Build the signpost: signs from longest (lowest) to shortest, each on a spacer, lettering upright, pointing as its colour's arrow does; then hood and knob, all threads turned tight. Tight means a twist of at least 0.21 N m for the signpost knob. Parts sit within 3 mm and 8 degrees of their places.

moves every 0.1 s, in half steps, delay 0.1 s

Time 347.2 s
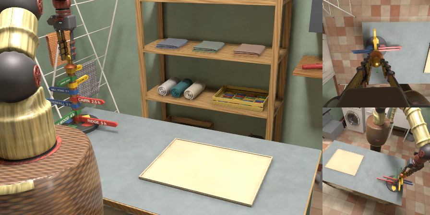C523 R392613671500600500585500447030e399519567

R502496497501618498500
R502496497500618500500
R502496497500618500500
R502496497500618500500
R502496497500618500500
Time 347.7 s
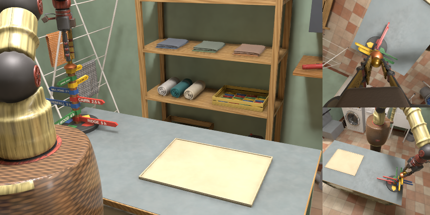C523 R392613671500600500497500400030e399519567

R502496497500618500500
R503496495500618500500
R503496495500610500500
R503496495500572500500
R503496495500530500500
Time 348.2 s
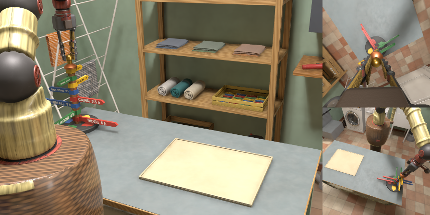C523 R392613671500600500415500448030e399519567

hold
hold
R503496495498500499512
hold
hold
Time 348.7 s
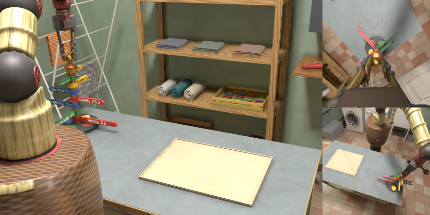C523 R392613671500600500412500453030e399519567

hold
hold
hold
hold
R499498497
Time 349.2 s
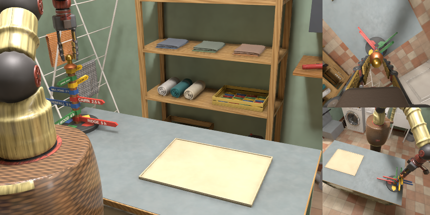C523 R392613670500600500412500453043e399519567

R499498497502492501500
R502496497502452501500
R503496495500410500500
R502494497500388500500
R502496497500384500500
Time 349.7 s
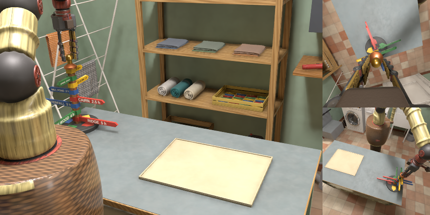C523 R392613670500600500438500421043e399519567

R502496497500382500500
R502498497500382500500
R502496497499382502500
R502496497499382502500
R502496497500382500500
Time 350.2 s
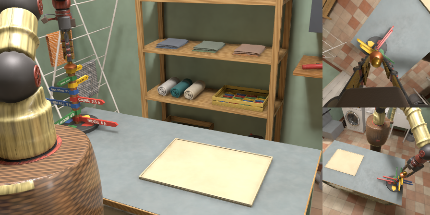C523 R392613671500600500537500407043e399519567

R501496494502382501500
R501496494500382500500
R503496495500382500500
R501496498500382500500
R501496498500382500500
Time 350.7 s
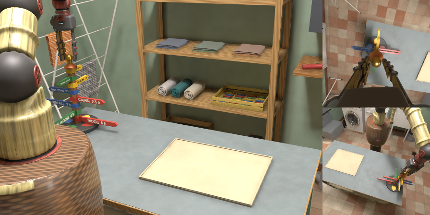C523 R392613670500600500599500485043e399519567

R502496497500382500500
R503496495500382500500
R503496495499382502500
R502496497499382502500
R502496497500384500500
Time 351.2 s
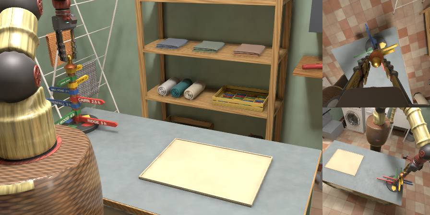C523 R392613671500600500562500578043e399519567

R502496497502384501500
R500496496502382501500
R503496495500382500500
R502496497500382500500
R502496497500382500500
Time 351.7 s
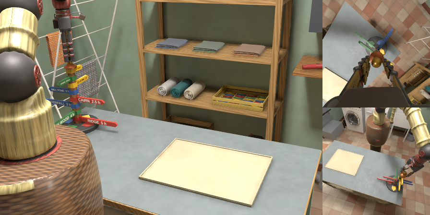C523 R392613671500600500464500593043e399519567

R502498497500382500500
R501496494500390500500
R500496496502428501500
hold
R502496497500496500500
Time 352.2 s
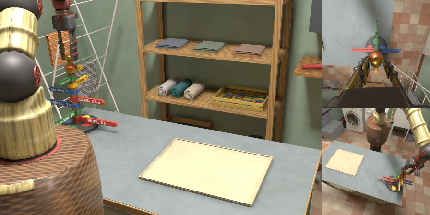C523 R391613671500600500406500535043e399519567

R504494498500500500484
R502496497
hold
hold
hold
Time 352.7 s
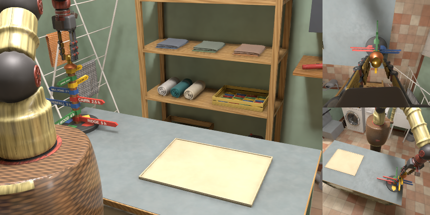C523 R392613671500600500406500535043e399519567

hold
hold
hold
hold
hold
hold
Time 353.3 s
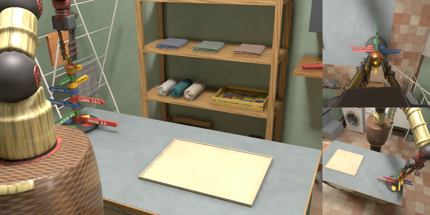C523 R392613671500600500406500535031e399519567

R502496497500500500495
hold
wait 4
R502496497500546500500
R502496497500594500500
R502496497500616500500
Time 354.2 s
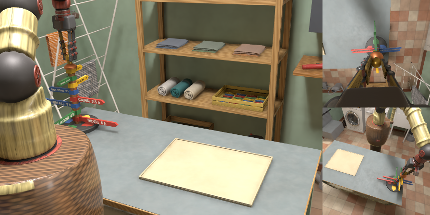C523 R392613671500600500416500553030e399519567

R502496497500618500500
R502496497500618500500
R502496497500618500500
R502496497500618500500
R502496497500618500500
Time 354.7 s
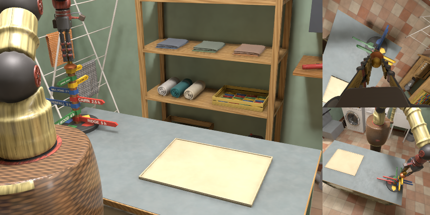C523 R392613671500600500504500600030e399519567

R503496495500618500500
R503496495500618500500
R502496497500618500500
R500496496500618500500
R500496496500618500500
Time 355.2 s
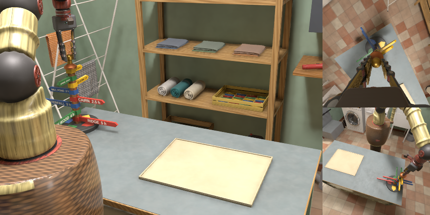C523 R392613671500600500588500547030e399519567

R500496496500618500500
R500496496500618500500
R500496496500618500500
R500496496500618500500
R500496496498618499500
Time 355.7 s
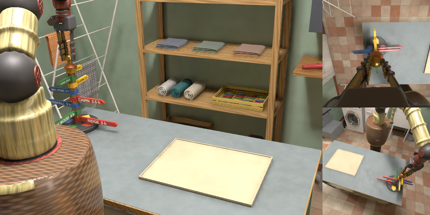C523 R392613671500600500585501447030e399519567

R500496496498618499500
R500496496500618500500
R500496496500618500500
R502496497500618500500
R502496497500618500500
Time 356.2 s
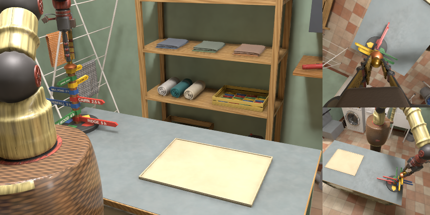C523 R392613671500600500497500400030e399519567

R502496497500618500500
R502496497500618500500
R502496497500610500500
R502496497500572500500
R502496497500530500500
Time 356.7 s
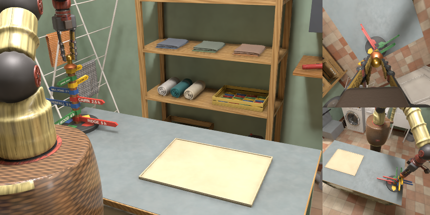C523 R392613671500600500415500448030e399519567

hold
hold
R502496497500500500512
hold
hold
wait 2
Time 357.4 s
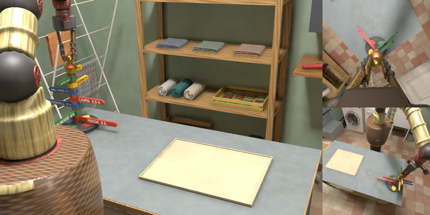C523 R392613671500600500412500453032e399519567

hold
hold
hold
R500496496500492500500
R500496496500454500500
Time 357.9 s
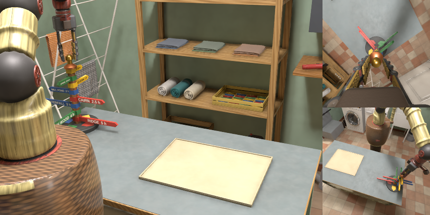C523 R392613671500600500412500453043e399519567

R502496497500414500500
R502496497500392500500
R502496497500388500500
R503496495500388500500
R503496495500388500500
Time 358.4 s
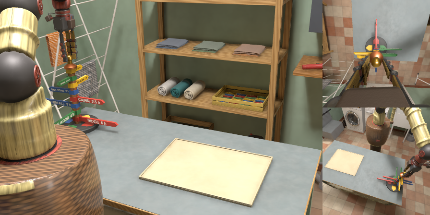C523 R392613671500600500472500404043e399519567

R503496495500386500500
R502496497499386502500
R502496497499388502500
R502496497500388500500
R500498496500386500500
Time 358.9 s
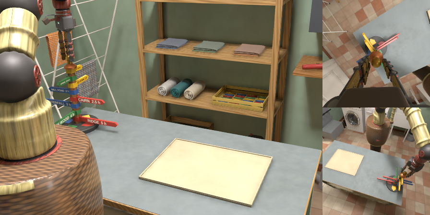C523 R392613671500600500566500425043e399520568

R500496496500386500500
R502496497500388500500
R502496497502388501500
R503496495499388502500
R503496495500388500500
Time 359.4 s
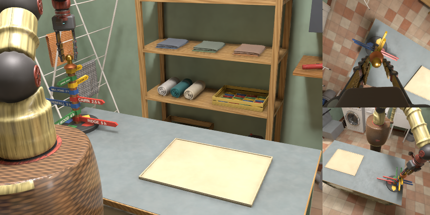C523 R391613671500600500599500515043e399519567

R502496497500386500500
R500496496500386500500
R502496497500388500500
R502496497500388500500
R502496497500386500500
